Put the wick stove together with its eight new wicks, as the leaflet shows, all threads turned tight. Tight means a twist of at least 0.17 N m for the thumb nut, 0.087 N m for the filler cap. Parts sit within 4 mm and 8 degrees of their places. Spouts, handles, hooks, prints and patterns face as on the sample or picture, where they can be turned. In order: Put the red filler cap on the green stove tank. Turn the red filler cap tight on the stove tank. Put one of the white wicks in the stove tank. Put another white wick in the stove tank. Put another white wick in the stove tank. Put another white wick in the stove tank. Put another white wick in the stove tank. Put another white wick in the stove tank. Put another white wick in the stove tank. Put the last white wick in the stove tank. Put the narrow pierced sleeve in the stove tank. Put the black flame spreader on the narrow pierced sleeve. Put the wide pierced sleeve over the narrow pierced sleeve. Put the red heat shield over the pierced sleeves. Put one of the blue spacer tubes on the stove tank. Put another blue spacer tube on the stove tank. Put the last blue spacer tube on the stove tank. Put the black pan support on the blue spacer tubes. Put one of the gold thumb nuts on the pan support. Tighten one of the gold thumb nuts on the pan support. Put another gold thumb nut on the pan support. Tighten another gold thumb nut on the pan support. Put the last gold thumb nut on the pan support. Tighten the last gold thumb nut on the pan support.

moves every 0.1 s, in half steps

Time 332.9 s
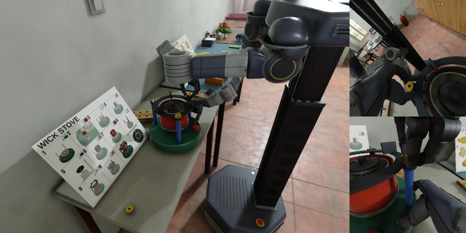C536 R512657462449580467439494579076t516501625i523592626m506593625r490541566l479539559e588625527 L513622464500600500402500521026t515475625i523434626m506434625r490458557l478459552e500561400

L499500497500424500500i500495500m500496500r500500502l500500502e500506425
L499500497500404500500l500500503
L499500497500398500500r500501506l500501503e511500401
Rm499499501 L501500498502398501500i500500499l500500503
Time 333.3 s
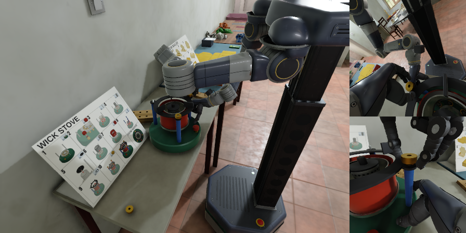C536 R512657462449580467439494579076t516501625i523592626m506593625r490541566l479539559e588625527 L513622464500600499411500455032t515477625i523429626m506430625r490459561l478459555e501562382

L501500498501400503500r500499503l500500502e522476407
L501500498500404500500r500500502l500500502
L501500498500410500500r500500502e519444452
L500498500502422501500e514418480
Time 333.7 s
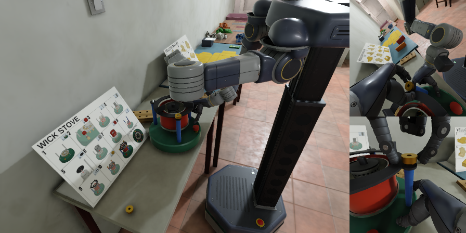C536 R512657462449580468439493579076t516501625i523592626m506593626r490541566l479539559e588626527 L512622463500600499464499407032t515477625i523430625m506430625r490459565l478460558e506554366

L502498501502440501500r500501501l501500501e510408502
L502500501501452498500r500501501
Rt489501499 L499502502501456498500l501501501
L500500500500458500500e509436532
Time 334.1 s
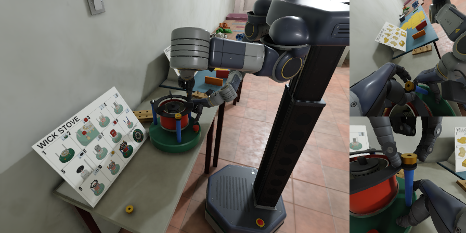C536 R512657462449580468439493579076t516501625i523592626m506593626r490541566l479539559e588625527 L512622463500600500504500400032t515477625i523430625m506430625r490460566l478460559e508535369

L504500500500458500500e502480516
Rm499499500 L504500501500452500500e490536492
L499498502500448500500e483578483
L496498500502448501500
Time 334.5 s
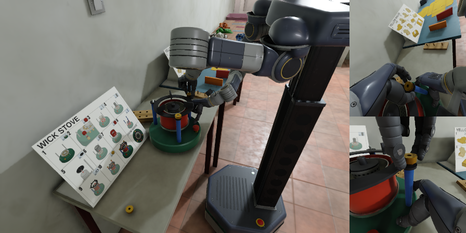C536 R512657462449580468439493579076t516501624i523592626m506593625r490541566l479539559e588625527 L513622464500600499538499408032t515477625i523430625m506430625r490460566l479461559e506540369

L498500499500436500500
L502500501500416500500
Rm498498500 L501500503500404500500e473540590
L499500502500400500500
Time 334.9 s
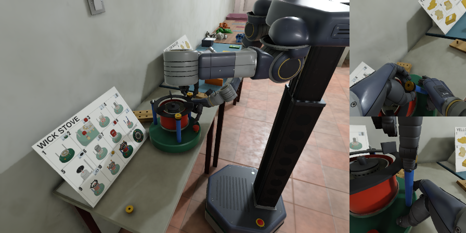C536 R512657462449580468439494579076t516501624i523592626m506593625r490541566l479539559e588625527 L513622463501600500578500438032t515477625i523430625m506430625r490460566l479461559e502552380

L500498500499420502500e487526592
Rt489502499 L503500499497462501500
hold
hold
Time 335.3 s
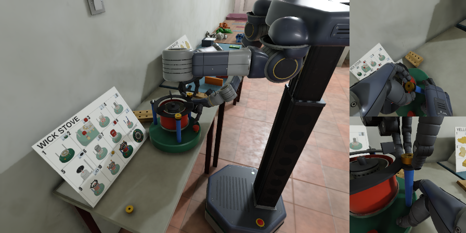C536 R512657462449580467439494579076t516501624i523592626m506592625r490541566l479539559e588625527 L512622464500600500598500479032t515477625i523430625m506430625r490460566l479461559e500555391

hold
hold
L502500501500504500500t500493499i501507500m500505500
L502500501500508500500i501508500
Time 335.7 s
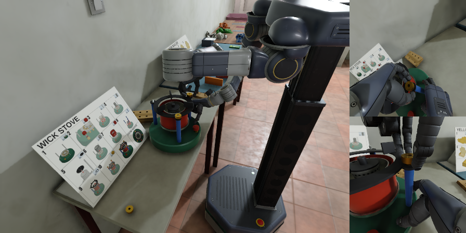C536 R512657462449580467439493579076t516501624i523592626m506593625r490541566l479539559e588625527 L513622464500600500598500478032t515477625i523430625m506430625r490460566l479461559e500555391

Rm499498501 L501500498500508500500i500504500m500505500
Rt488502499 L501500498500508500500t500501500i500499500m500502500
L500500500500510500500t500496499i499501499r500500499
L500500500500516500500t500495499i499503499m500501499r500500497l500500497
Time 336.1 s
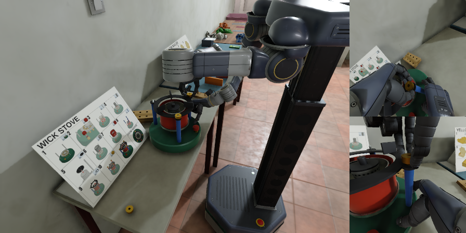C536 R512657462449580468439493579076t516501624i523592626m506592625r490541566l479539559e588625527 L513622464500600500596500471023t516473624i524434625m506435625r490460566l479461559e500555389

L500500500500548500500t500497499i500502500e506478442
L501500498500582500500t500497499i500502500r500500497
Rt488503499 L501500498500594500500t500495499m500501500r500499497l501499498e525464404
L503500499501594498500t500494499i500502500m500502500
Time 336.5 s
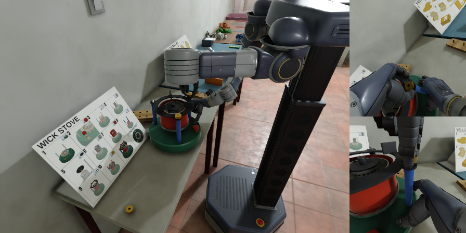C536 R512657462449580468439493579076t516501624i523592626m506593625r490541566l479539559e588625527 L513622464500600499568500427022t516472624i524435625m506435625r490460562l479460556e503549373

Rm499498500 L503500499501578498500i499503499m500503499r500499497l500499498e523446458
L500500500503558499500i499504499l500500498e518436488
L502500501500546500500r500499498l500500498
L502498501500544500500r500499498
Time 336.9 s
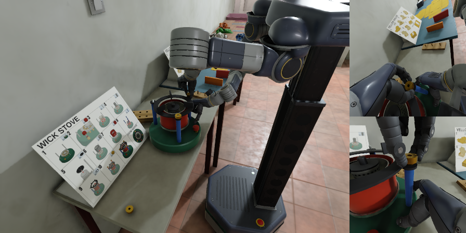C536 R512657462449580468439493579076t516501624i523592626m506593625r490541566l479539559e588625527 L513622463500600499525499403021t516471624i523435625m506435625r490459559l478460553e507536369

L500498500500546500500t500497500i500503500m500502500e503494497
L500500500502546501500e497530486
L500500500502546501500r500500501l500500501
Rt488503500 L500500500500548500500i500502499
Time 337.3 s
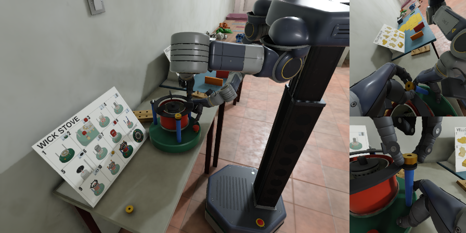C536 R512657462449580468439493579076t516501624i523592626m506593625r490541566l479539559e588625527 L512622464500600500491500400022t516472625i524435626m506435625r490458558l478459553e507542366

L502500501500552500500
L502500501500568500500e488568515
Rm499497500 L502500501500588500500
L502500501500598500500t499494498i499504499m500502499e477544568
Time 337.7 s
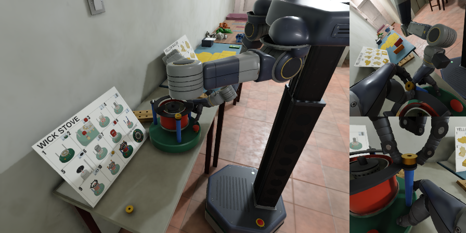C536 R512657462449580467439494579076t516502625i523592626m506593625r490541566l479539559e588625527 L512622463500600500450500413022t516472625i524435625m506435625r490458559l478459554e504558369

L502500501500602500500t499493498m500503499
L502500501499602502500t499492498e481512598
L502500501499602502500r500500499l501500499
L502500501499602502500r500499499e493490605
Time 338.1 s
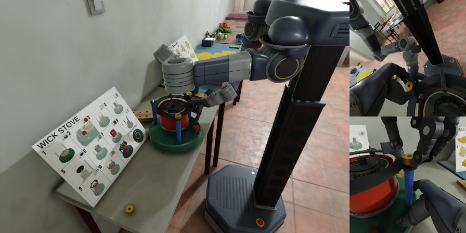C536 R512657462449580467439494579076t516501625i523592626m506592625r490541566l479539559e588625527 L512622463500600501402500482021t515472624i524436625m506436625r490458559l478459553e500562389

L502498501499598502500
L502498501499564502500r500499499l500499499
Rt489503498m499498501
L502498501499504502500
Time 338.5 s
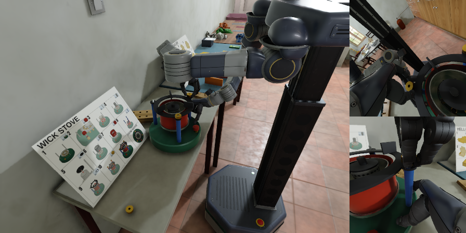C536 R512657462449580467439494579076t516501625i523592626m506592625r490541566l479539559e588625527 L512622464501600500404501529021t516472624i524436625m506436625r490457558l479459552e501560402

hold
hold
L502500501
Le501518496
